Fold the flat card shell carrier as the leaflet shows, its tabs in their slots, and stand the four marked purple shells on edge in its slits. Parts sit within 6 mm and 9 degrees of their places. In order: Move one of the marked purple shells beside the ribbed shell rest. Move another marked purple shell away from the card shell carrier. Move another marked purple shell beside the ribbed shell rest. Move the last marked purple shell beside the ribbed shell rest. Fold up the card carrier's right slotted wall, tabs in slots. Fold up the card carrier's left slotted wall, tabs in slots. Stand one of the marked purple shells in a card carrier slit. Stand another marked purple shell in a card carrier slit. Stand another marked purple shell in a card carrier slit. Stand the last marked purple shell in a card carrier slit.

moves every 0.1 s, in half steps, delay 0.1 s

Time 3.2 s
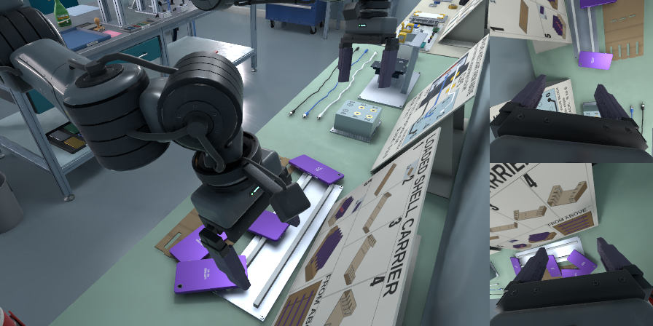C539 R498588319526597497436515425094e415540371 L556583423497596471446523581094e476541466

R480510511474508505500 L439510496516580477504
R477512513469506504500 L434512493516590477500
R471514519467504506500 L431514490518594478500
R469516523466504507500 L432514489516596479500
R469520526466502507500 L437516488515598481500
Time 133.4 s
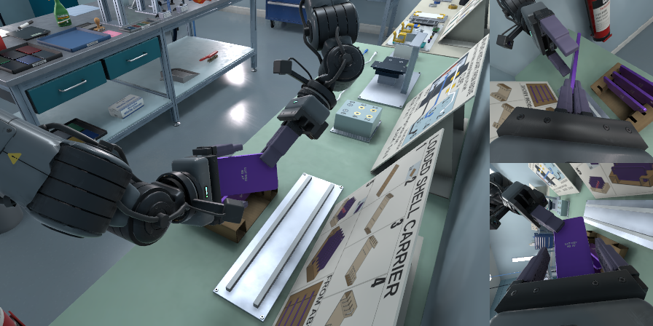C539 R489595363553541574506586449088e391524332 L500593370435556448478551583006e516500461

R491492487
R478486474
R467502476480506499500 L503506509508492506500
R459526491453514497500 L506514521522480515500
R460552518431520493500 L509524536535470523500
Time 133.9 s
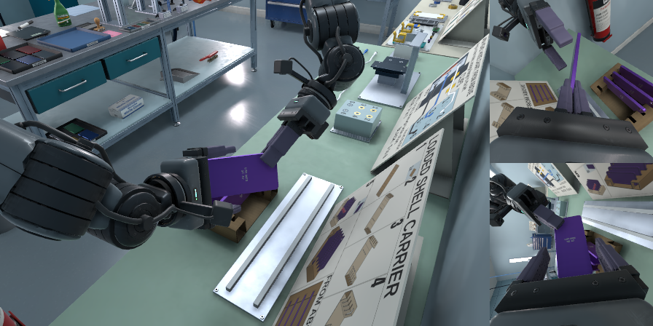C539 R485593359555545571505582443088e384522330 L501593370436556448476549584006e516500461

R470566539418524491500 L513528543544464527500
R474570549417526490500 L518530552553458533500
R477562546420524490500e446552569 L518536560559452538500
R475552537434522493500e465556577 L512544560561450539500
R479538528451516497500e485548569 L512552560559452538500
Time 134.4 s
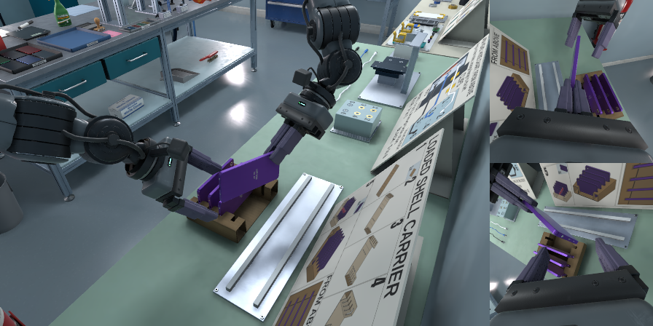C539 R477610367569571513493524403088e361529339 L504602383438561451438499578007e518503469

R488522514469510499500 L504560548546464529500
R496510504 L494564535529478517500
L486558521515488508500
L487544512
L493526507
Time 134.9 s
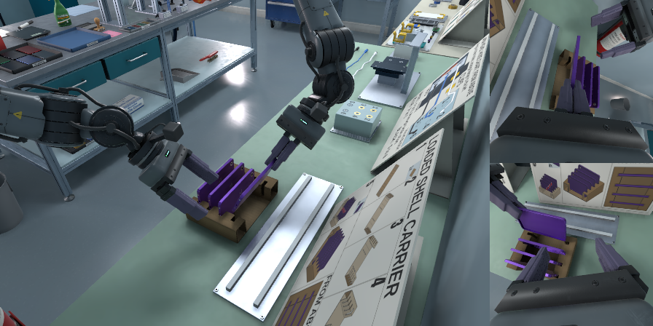C539 R474615371570571490486501401088e359536349 L504617394437564456423458549006e512513469

L499510501500500500500
R501500501
hold
hold
hold
R499502499500492500460 L501504499491498505500
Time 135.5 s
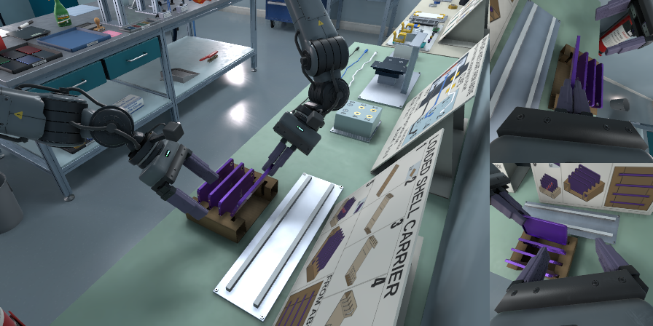C539 R474615371570571490486501401088e359536349 L503621395437564456423458548006e510516468

R499506499500482500460 L503508500486496508500
R499508496499474499460 L499510501490496507500
R497510497500468500500 L501508501
R499510496500460500500 L503506503
R497514494500456500460 L504502504
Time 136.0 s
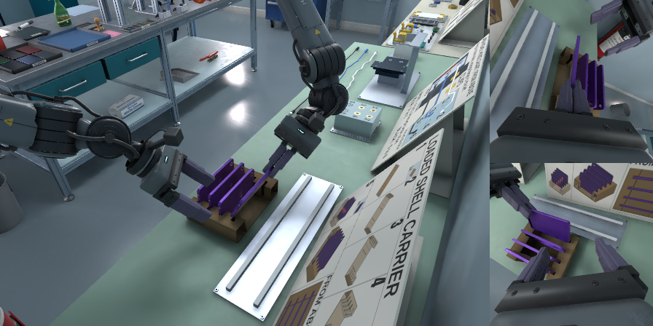C539 R473617371571570503504500400081e360533344 L503623395436558451424458550006e506520467

R494516497500452500460 L504502504503500497500
R493516498500450500460 L501504501506500495500
R493514495500448500460 L501502499
R493516495499450501460 L503502497
R496520498500454503462 L502502496
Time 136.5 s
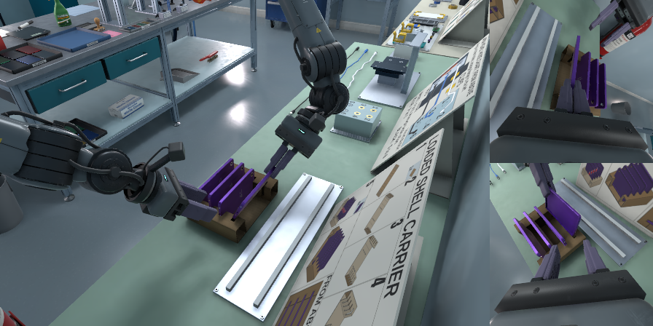C539 R472621370563570534548499412038e368527335 L504623396437561452423459549006e507519467

R501526504501458501500 L502500496496500496500
R508528509500470500500 L496502501489500483500
R512530516500484500500 L491502508481500471500
R511526517500492500500 L487502512476500465500
R508518512 L484504509477500467500
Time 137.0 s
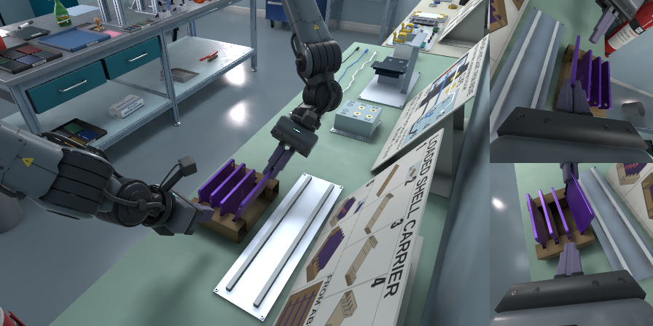C539 R473628371549570552573499432000e383528335 L503624396445565447419472551006e511517475

R504508504 L489502502485500478500
hold
R501500499
hold
L500502503500500500500
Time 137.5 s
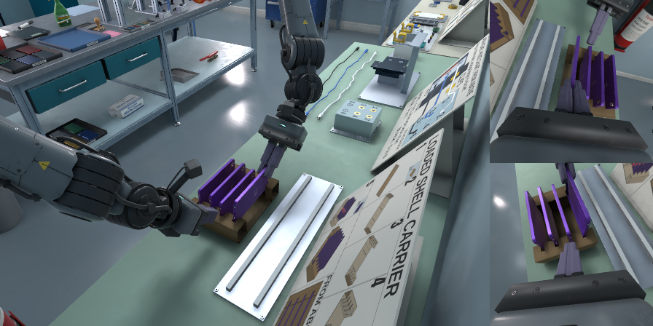C539 R474630373548571552574499433000e385529336 L501625397456567440416492554006e514516484

R503502503 L497510506496500493500
R505502506 L495520510491500487500
R505500509 L495524507492500488500
R505500509 L500520503
R507500507 L500512497
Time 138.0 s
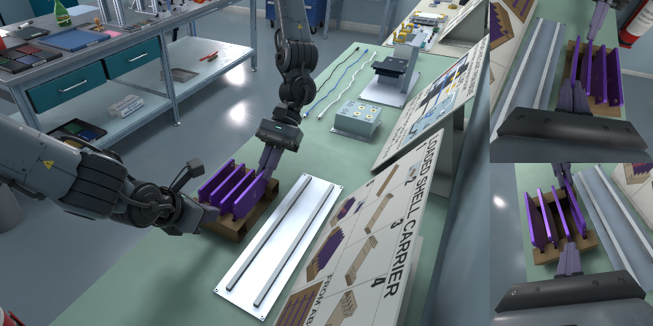C539 R475630374548571552574499433000e386529337 L501628399460567437416500554006e513519486

R507500507 L503506500
R507500507 L501504501
R504500507
hold
hold
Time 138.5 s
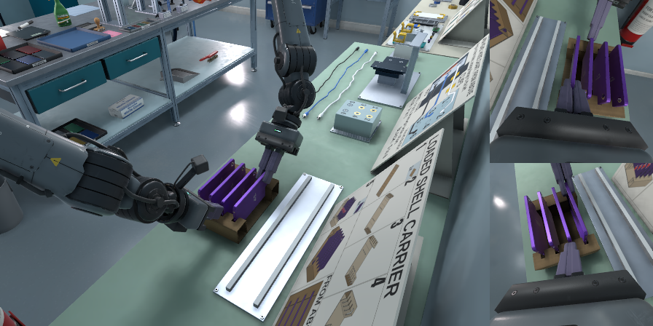C539 R477630376548571552574499433000e387530337 L501630398460567437416501554006e512520485

hold
L500502500500500500517
hold
hold
hold
hold
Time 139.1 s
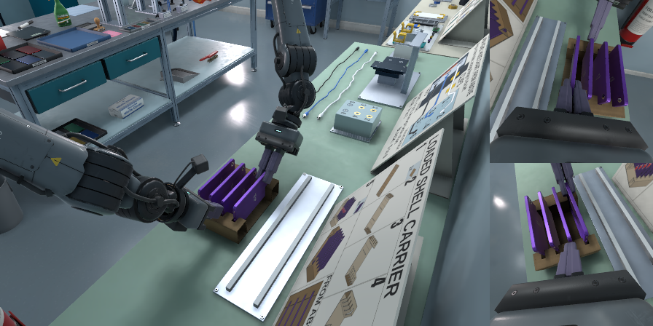C539 R477630376548571552574499433000e387530337 L501630398460567437416501554015e512520485

hold
R500498497 L500498500
R495488488 L500482500
R488476481 L500462500
R488456481 L501444499
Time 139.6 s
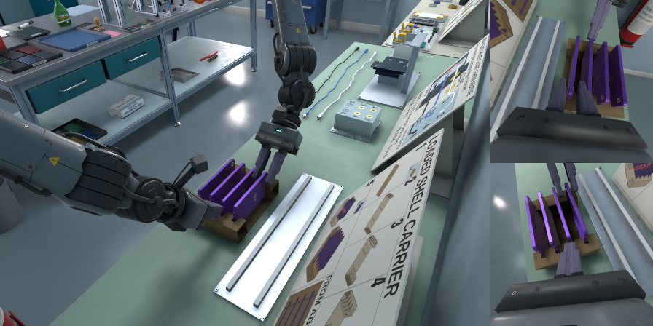C539 R476629375548571552574499433000e386529337 L501629398460567437416501554023e513519486

R492440486500504500540 L500434503501500501537
R501430486500524500540 L499428520
R510428488501546501540 L497428541500500500500
R515442489503556500540 L493444561
R516458488501558499540 L495462565
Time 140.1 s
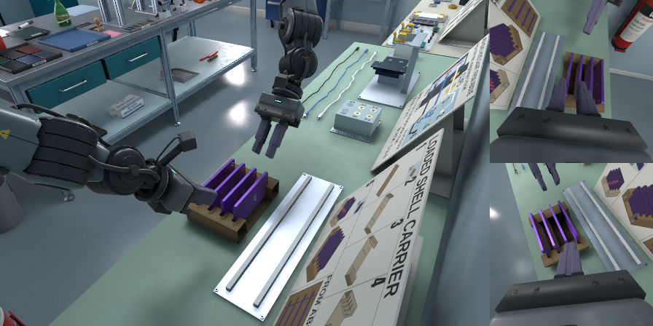C539 R475613371556571542561500420000e373523330 L501611403461567437415501553026e522507498

R512470489501548499540 L497476555
R509478492500534500534 L497484541
R506490495499518499500 L499490520
hold
hold
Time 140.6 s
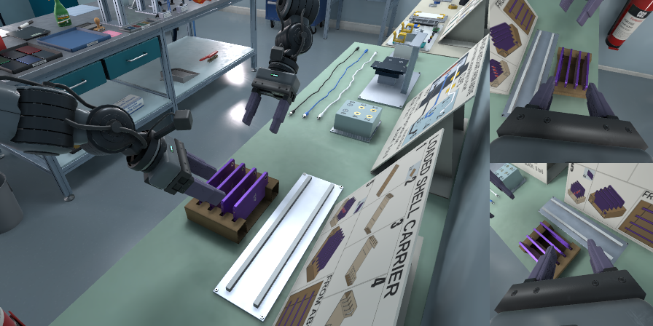C539 R478605368568571519527500404060e365524333 L500604415461567437415501553060e524500511

R500500500500500500500
hold
hold
hold
hold
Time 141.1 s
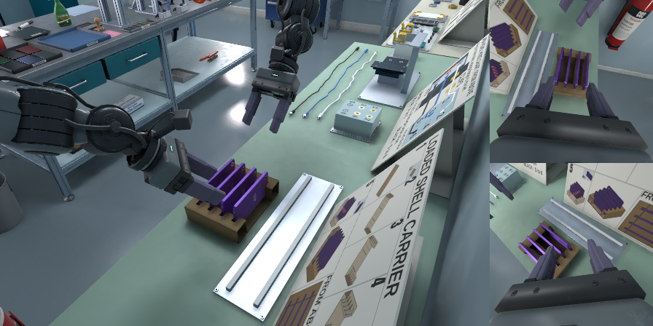C539 R478605368569570519527500404060e365524333 L500604415460567437416500554060e524500511

hold
hold
hold
hold
hold
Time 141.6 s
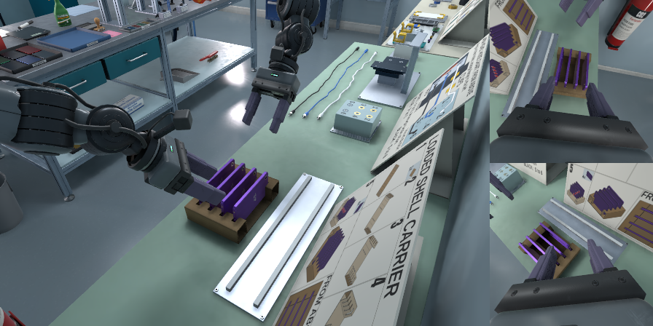C539 R478605368569570519527500404060e365524333 L500604415460567437416500554060e524500511

done
